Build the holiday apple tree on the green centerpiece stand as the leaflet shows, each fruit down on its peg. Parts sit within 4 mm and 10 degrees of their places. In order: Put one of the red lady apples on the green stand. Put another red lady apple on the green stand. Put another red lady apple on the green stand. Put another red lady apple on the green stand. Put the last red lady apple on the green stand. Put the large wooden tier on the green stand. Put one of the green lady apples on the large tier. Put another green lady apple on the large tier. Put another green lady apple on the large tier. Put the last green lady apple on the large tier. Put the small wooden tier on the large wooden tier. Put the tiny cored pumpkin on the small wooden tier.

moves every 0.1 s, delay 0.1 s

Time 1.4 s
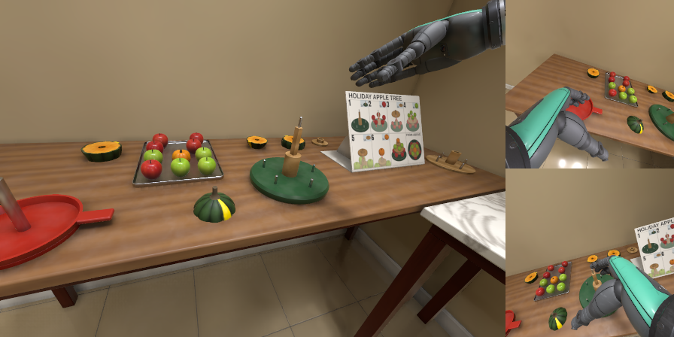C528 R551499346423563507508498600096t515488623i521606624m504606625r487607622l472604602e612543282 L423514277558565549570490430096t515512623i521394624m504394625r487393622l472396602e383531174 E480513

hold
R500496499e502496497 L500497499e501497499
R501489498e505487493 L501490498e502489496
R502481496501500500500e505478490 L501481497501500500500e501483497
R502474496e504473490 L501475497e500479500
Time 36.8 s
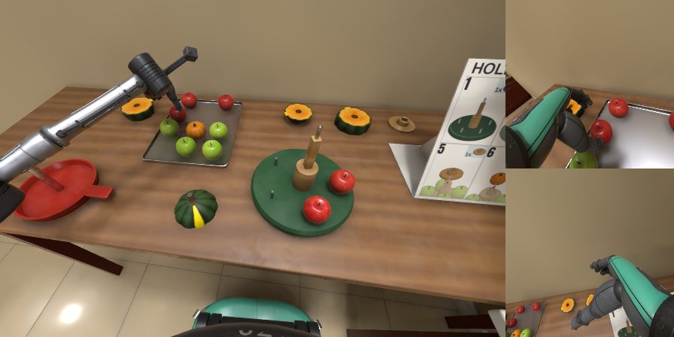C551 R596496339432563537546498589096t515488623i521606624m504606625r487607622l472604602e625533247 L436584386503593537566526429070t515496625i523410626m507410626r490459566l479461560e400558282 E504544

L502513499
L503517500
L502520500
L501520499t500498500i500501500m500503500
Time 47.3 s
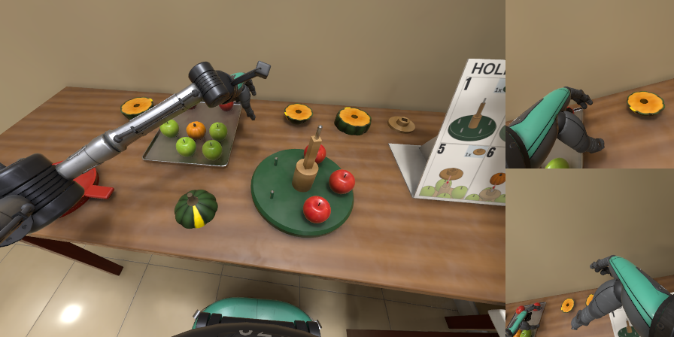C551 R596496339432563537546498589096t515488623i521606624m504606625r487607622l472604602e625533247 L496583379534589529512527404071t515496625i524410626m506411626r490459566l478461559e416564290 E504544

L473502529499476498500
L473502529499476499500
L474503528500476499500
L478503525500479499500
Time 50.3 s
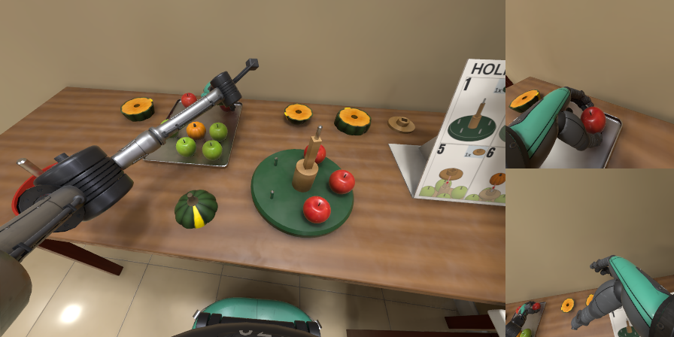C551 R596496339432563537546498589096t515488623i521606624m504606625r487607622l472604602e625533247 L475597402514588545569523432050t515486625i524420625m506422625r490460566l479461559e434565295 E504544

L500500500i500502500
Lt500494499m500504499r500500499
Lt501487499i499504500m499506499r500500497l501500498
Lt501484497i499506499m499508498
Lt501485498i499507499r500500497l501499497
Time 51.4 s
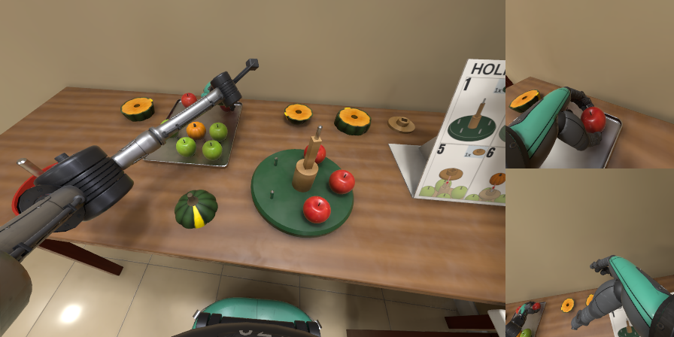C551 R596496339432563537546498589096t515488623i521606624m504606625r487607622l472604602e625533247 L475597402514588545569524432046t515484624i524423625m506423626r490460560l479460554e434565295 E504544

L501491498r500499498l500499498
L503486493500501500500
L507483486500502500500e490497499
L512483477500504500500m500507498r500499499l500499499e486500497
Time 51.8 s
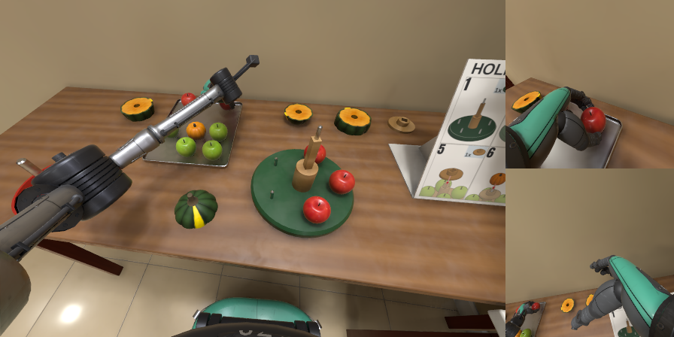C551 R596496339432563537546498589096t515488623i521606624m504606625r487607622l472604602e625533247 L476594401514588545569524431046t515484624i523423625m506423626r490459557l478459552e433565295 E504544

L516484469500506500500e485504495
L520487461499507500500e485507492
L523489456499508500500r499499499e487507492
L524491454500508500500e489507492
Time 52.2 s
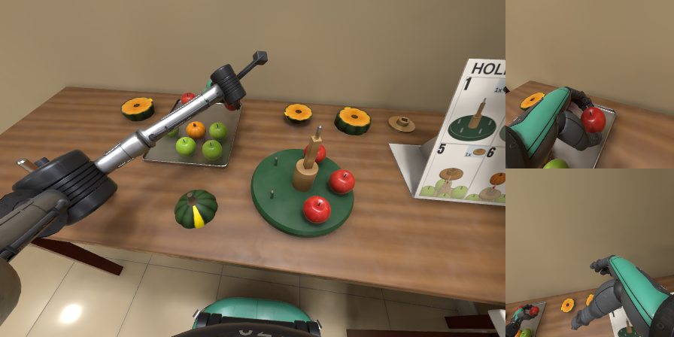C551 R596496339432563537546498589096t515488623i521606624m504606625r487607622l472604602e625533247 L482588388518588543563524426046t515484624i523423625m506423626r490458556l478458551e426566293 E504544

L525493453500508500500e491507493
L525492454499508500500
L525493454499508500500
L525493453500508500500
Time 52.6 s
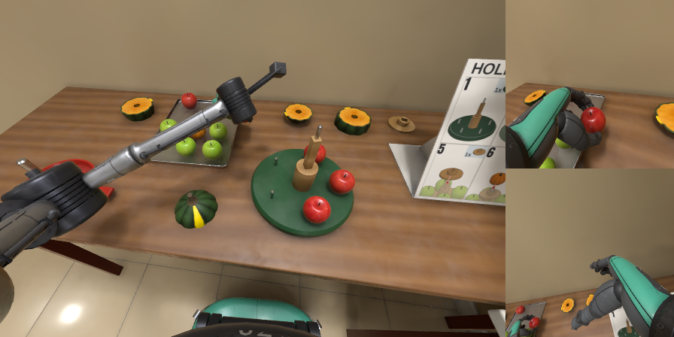C551 R596496339432563537546498589096t515488623i521606624m504606625r487607622l472604602e625533247 L493584369522588541554524419046t515484624i523423625m506423626r489457556l478458551e423569289 E504544

L524495453499509500500e501506496
L524497453499509500500e503505497
L524498455499508500500e506506498
L522499460500507500500e508506499
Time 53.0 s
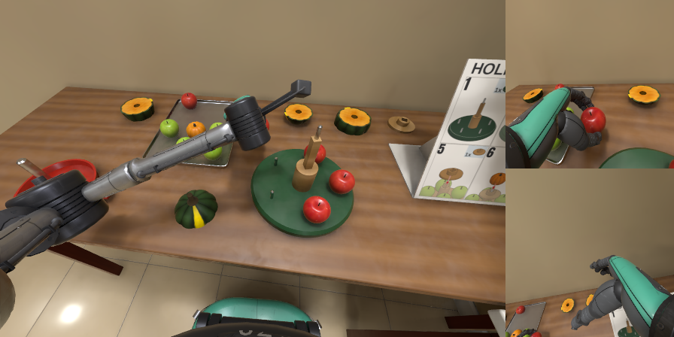C551 R596496339432563537546498589096t515488623i521606624m504606625r487607622l472604602e625533247 L504582349527588538544524413046t515484624i523423625m506423626r489457556l478458551e423572288 E504544

L518500467500506500500e507505499
L513500476499504500500
L508500485499503500500
L504500493
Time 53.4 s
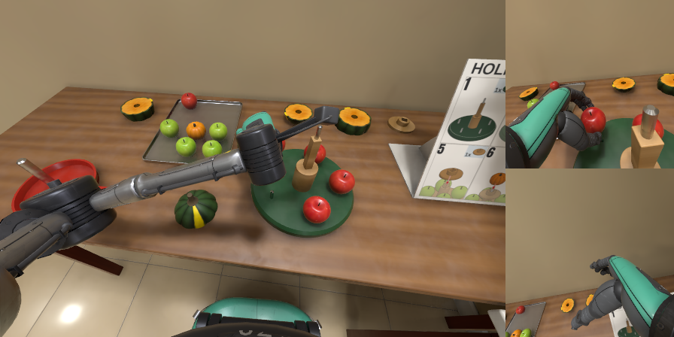C551 R596496339432563537546498589096t515488623i521606624m504606625r487607622l472604602e625533247 L511582334530588536536524410046t515484624i523423625m506423626r489457556l478458551e426574287 E504544

hold
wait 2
L500500499
L501502500
L501504500
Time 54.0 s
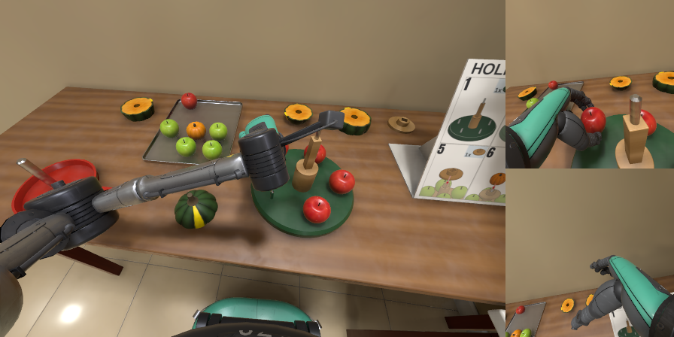C551 R596496339432563537546498589096t515488623i521606624m504606625r487607622l472604602e625533247 L513582333531589535535523409046t515484624i523423625m506423626r489457556l478458551e426574287 E504544

L501505500
L501505500
L500505500
L500505499
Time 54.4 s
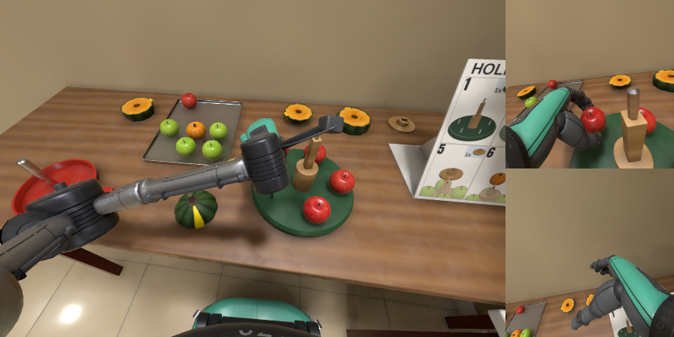C551 R596496339432563537546498589096t515488623i521606624m504606625r487607622l472604602e625533247 L513584333531589535535523409046t515484624i523423625m506423626r489457556l478458551e427575286 E504544

L500505499
L500504500
L499505500
L499505500
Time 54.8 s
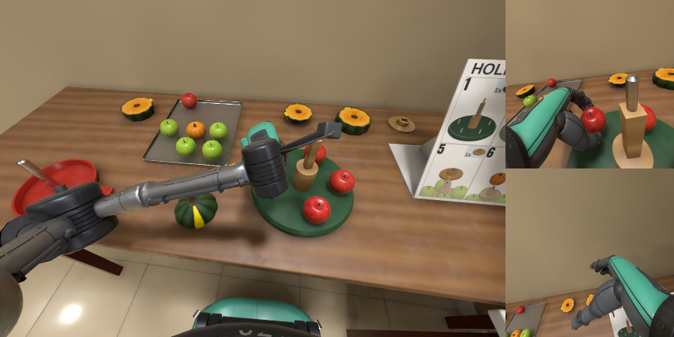C551 R596496339432563537546498589096t515488623i521606624m504606625r487607622l472604602e625533247 L513586333531589535535523409046t515484624i523423625m506423626r489457556l478458551e426576286 E504544

L500505500
L500505500
L500505500
L500505500
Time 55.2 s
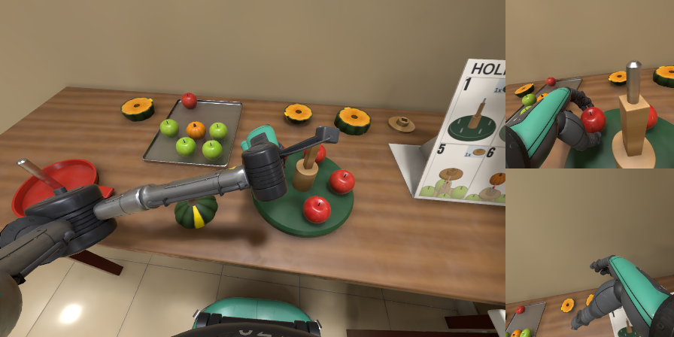C551 R596496339432563537546498589096t515488623i521606624m504606625r487607622l472604602e625533247 L513589333531589535535523409046t515484624i523423625m506423626r489457556l478458551e426577285 E504544

L500505499
L500505499
L500504500
L500503500
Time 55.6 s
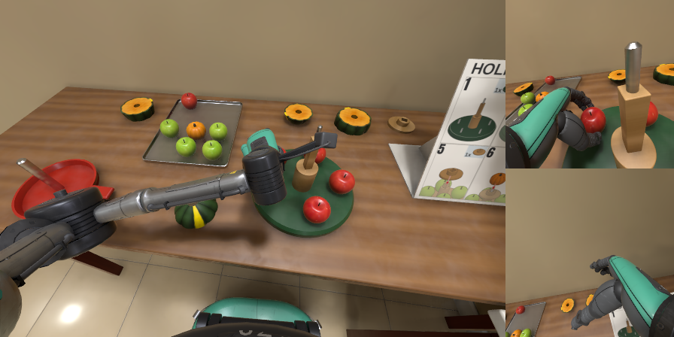C551 R596496339432563537546498589096t515488623i521606624m504606625r487607622l472604602e625533247 L513591333531589535535523409046t515484624i523423625m506423626r489457556l478458551e425577284 E504544

hold
hold
L500500500t500489498i499506499m501506498
L500499500t500496500i500502500m500502500
Lt500501500i500499500m500499500
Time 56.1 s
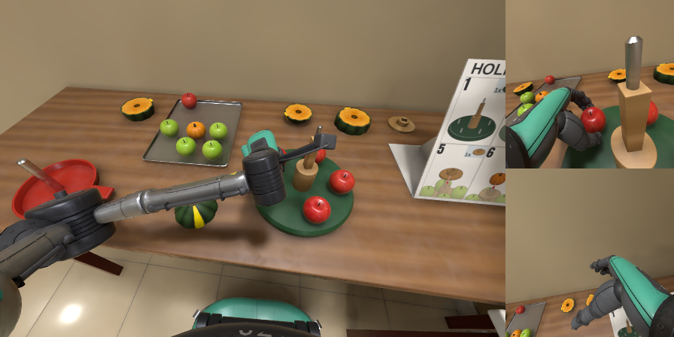C551 R596496339432563537546498589096t515488623i521606624m504606625r487607622l472604602e625533247 L513592333531589535535523409047t515485624i523423625m506423625r489457556l478458551e425578284 E504544

L500498500t500501500i500498500
Lt500501500i500498500m500498500
L500497500t500502500i500498500m500498500e499497503
L500493499t500505500i500495500m500495500r500501501l500501501e500496504
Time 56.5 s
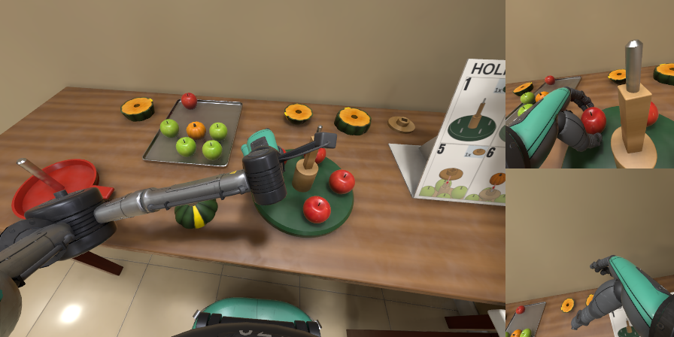C551 R596496339432563537546498589096t515488623i521606624m504606625r487607622l472604602e625533247 L513591333531589535535523409051t515487625i524421626m506421626r489457556l478458551e425578284 E504544

L499488500t500506500i500493500m500493500r501503503l500500503e501496504
L496482504500499500500i500495500r500502506l500501504e500494505
L492478508t500501500i500498500m500498500r500501504l501503504
L485477517500498501500t500504500i500497500m500496500r500500503l501502504
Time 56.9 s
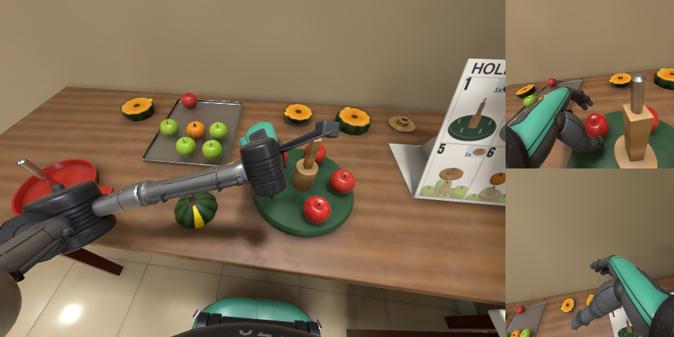C551 R596496339432563537546498589096t515488623i521606624m504606625r487607622l472604602e625533247 L512585334531589535536523410063t515492625i524414626m506414626r490460560l478459555e425575286 E504544

L477480525500497502500i500497500r500500502l501501503
L469487534500496502500r500500502
L463493541500496502500r500500502l500500502e477486499
L460497544500496502500r500500502e477486498
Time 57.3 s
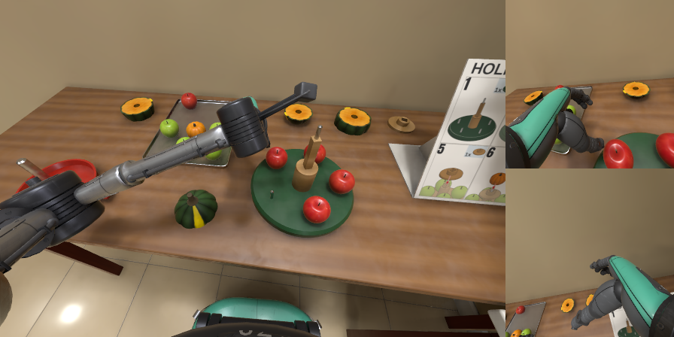C551 R596496339432563537546498589096t515488623i521606624m504606625r487607622l472604602e625533247 L501578346527589536539524411070t514496625i524411626m506411626r490460563l479461558e421571287 E504544

L459499544500495503500r500500502e480489497
L458502544500495503500e484491497
L459504544500495503500l501500500e486491498
L459506543500496502500e489492498
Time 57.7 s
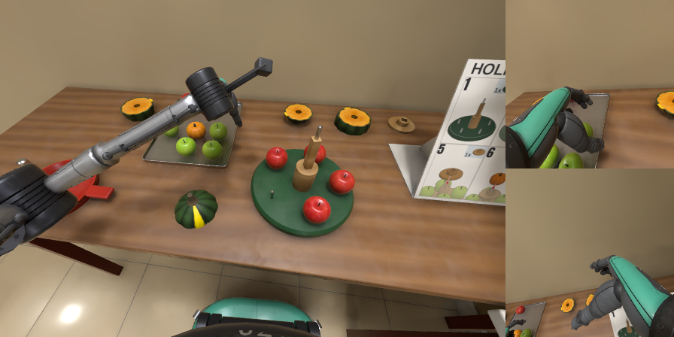C551 R596496339432563537546498589096t515488623i521606624m504606625r487607622l472604602e625533247 L483578365521591537544525414070t514496625i524411626m506411626r490460566l478461559e413566286 E504544

L458506544500496502500e492492499
L458506543500496502500e495492501
L458506543500496503500e498493503
L458507543500496503500e502493505
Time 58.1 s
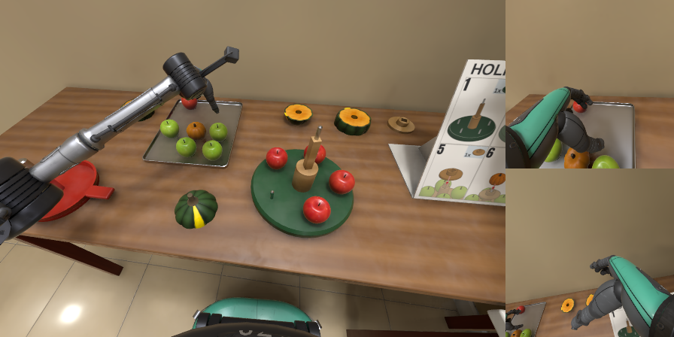C551 R596496339432563537546498589096t515488623i521606624m504606625r487607622l472604602e625533247 L465581384515592537548525416070t514496625i524411626m506411626r490460566l479461559e409562286 E504544

L459507542500496502500e505492507
L463506536500497502500
L469505530500498502500
L478503522500498502500
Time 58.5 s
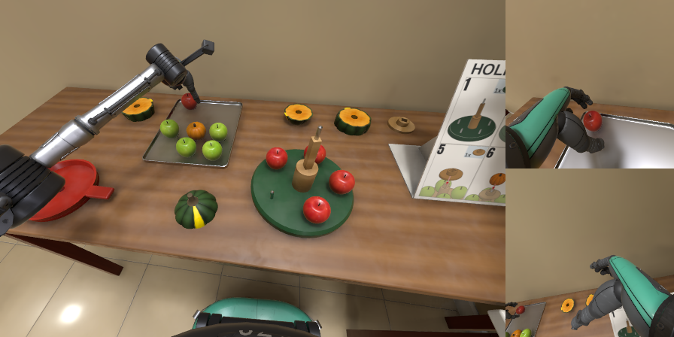C551 R596496339432563537546498589096t515488623i521606624m504606625r487607622l472604602e625533247 L447584400511593536551526418070t514496625i524411626m506410626r490460566l479461559e411559289 E504544

L486502514
L494500507
L499500502
hold
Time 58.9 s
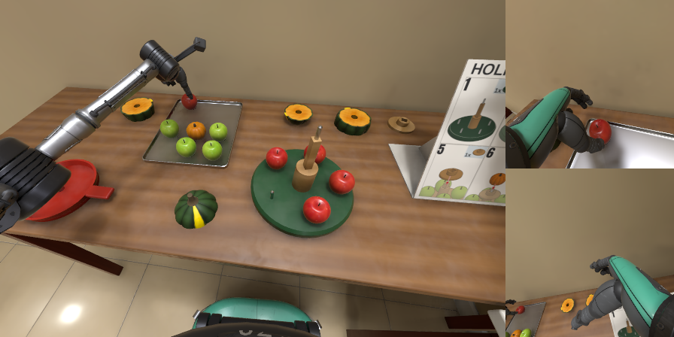C551 R596496339432563537546498589096t515488623i521606624m504606625r487607622l472604602e625533247 L442585406509593536552526419070t514496625i524411626m506410626r490460566l479461559e413557291 E504544

hold
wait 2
L501500499
hold
hold
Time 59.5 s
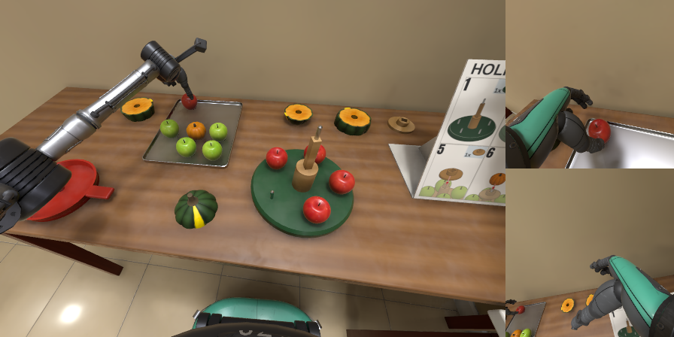C551 R596496339432563537546498589096t515488623i521606624m504606625r487607622l472604602e625533247 L442585405509593536552526419070t514496625i524411626m506410626r490460566l479461559e413557291 E504544

hold
L500503500
L500507500
L500513499
L500517499
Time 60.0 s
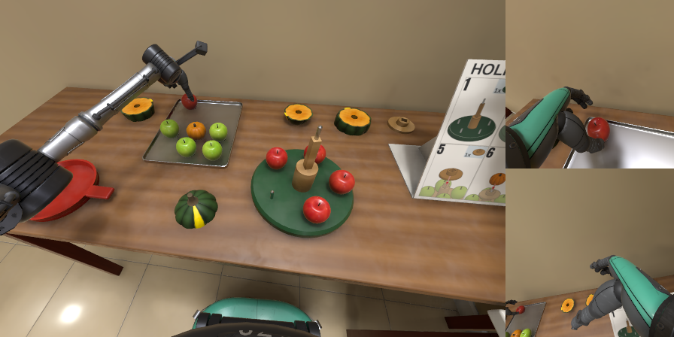C551 R596496339432563537546498589096t515488623i521606624m504606625r487607622l472604602e625533247 L442587406509593536552527419070t514496625i524411626m506410626r490460566l479461559e413558291 E504544

L500520499
L500520500t501498500i500502500m500503500
L499516500t501496500i500504500m500505500
L500511499i500504500m500505500
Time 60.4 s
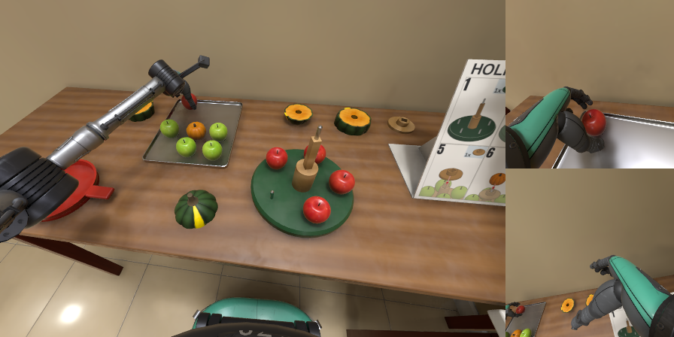C551 R596496339432563537546498589096t515488623i521606624m504606625r487607622l472604602e625533247 L442595405509593536552527419068t515495625i524412626m506412626r490460566l479461559e414561290 E504544

L500505499t500496500i500503500
Lt500496500m500502500
Lt500491500i500504500m500505499r500499498l500500498
Lt500489499i500506500m500506499r500500497
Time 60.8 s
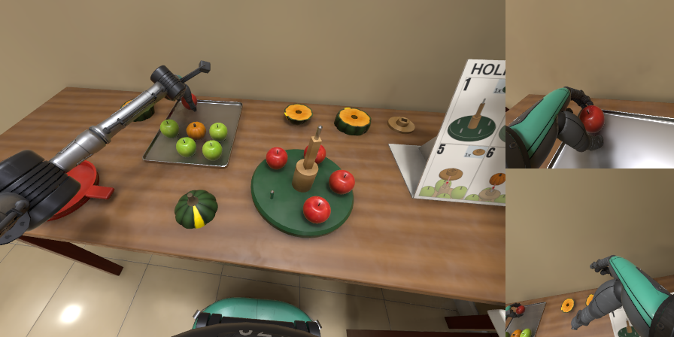C551 R596496339432563537546498589096t515488623i521606624m504606625r487607622l472604602e625533247 L442597405509593536552527419059t515490625i524416626m506416626r490460566l479461559e415562290 E504544

Lt501487499i499508500m500508499r500500497l501500497
Lt501488498i499508499m500508499r500500497
Lt501487498i500508499m500509499r500500497l501499497
Lt500487498i500508499m500509499r500500497
Lr500500497l500500498
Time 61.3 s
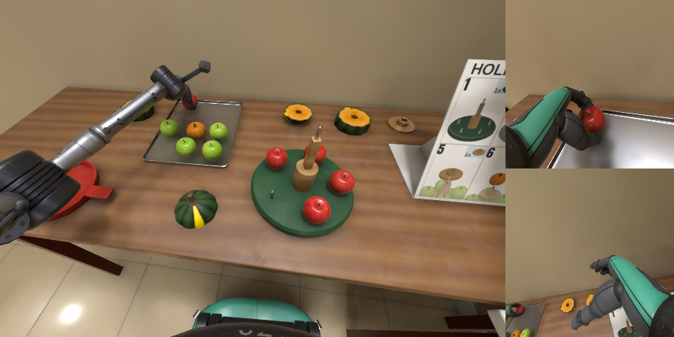C551 R596496339432563537546498589096t515488623i521606624m504606625r487607622l472604602e625533247 L442597405509593536552527419047t516484624i524422625m506421625r490460561l479460555e415562290 E504544

Lt500486498r500499497l500500498
Ll500500498
hold
L500497500t501486498r500499499l500499499
L500493499
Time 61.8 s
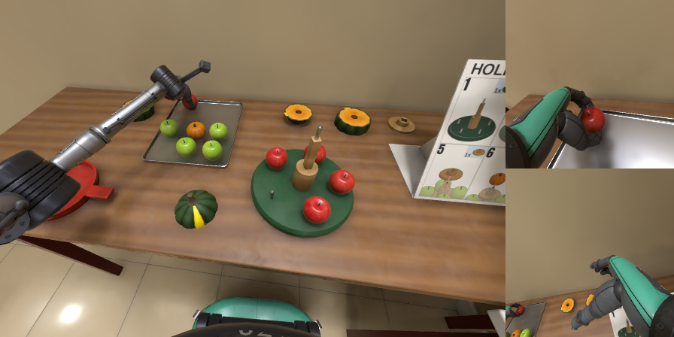C551 R596496339432563537546498589096t515488623i521606624m504606625r487607622l472604602e625533247 L442597405509593536552527419047t515484624i524422625m506422625r490459557l479460552e415562290 E504544

L502486496500502500500
L506480490500505500500r499499499l500499499e487493497
L511476482500508500500
L517475473500512500500
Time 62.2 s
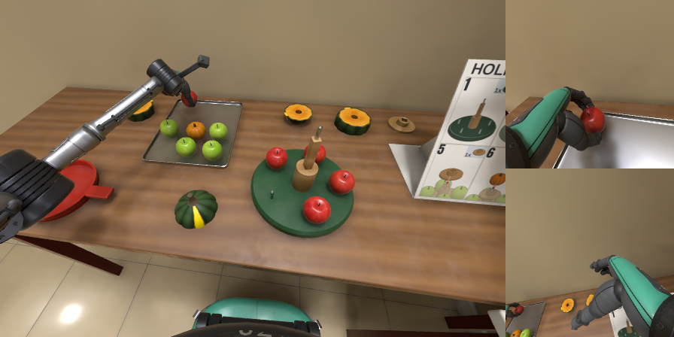C551 R596496339432563537546498589096t515488623i521606624m504606625r487607622l472604602e625533247 L444592403510593536549527417047t515484624i524422625m506422625r490458557l478459551e412560289 E504544

L522477466500516499500
L525480460499519499500
L528483457499520500500
L529486455500520500500
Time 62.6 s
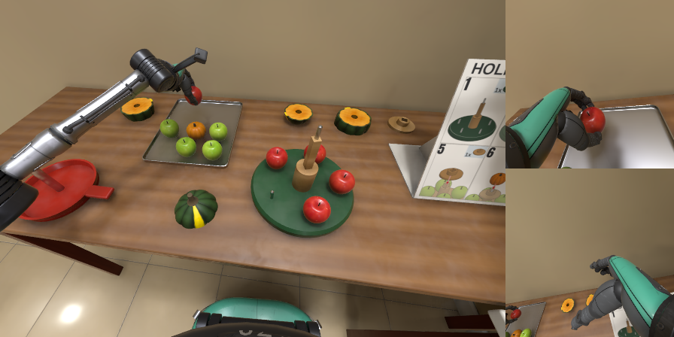C551 R596496339432563537546498589096t515488623i521606624m504606625r487607622l472604602e625533247 L453582390518593533531527409047t515484624i524422625m506422625r490458556l478458551e402559283 E504544

L529489454500521500500e479492483
L530492455499521499500e481491484
L530495454499521499500e485493486
L530497454499520500500e487495487
